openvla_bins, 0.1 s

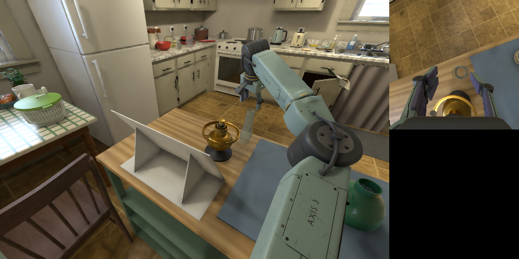R 251 -124 741, 23 51 83, 58 61 -54, 70. Base. Head 29 35. Camera 1363, 0 -81 -58

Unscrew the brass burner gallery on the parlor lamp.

123 128 126 133 147 161 149 128 128 128 128 128
